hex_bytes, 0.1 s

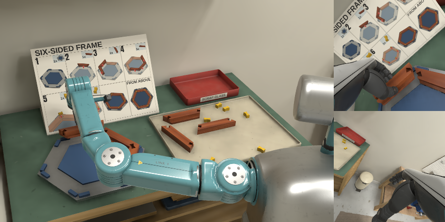R 747 591 1044, 0 100 0, -3 0 100, 96, tips 15 -12 123, 21 106 124, 4 106 125. L -264 828 1136, 3 100 -6, 39 -7 -92, 23, tips 16 -28 124, 21 -66 125, 5 -67 125. Base. Camera 891, 1 56 83, 100 -3 0

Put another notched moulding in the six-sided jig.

8008008008008008000008008008008008008008008008007FE80581C7F27FC80EE9D800800800800800800800800800800800800
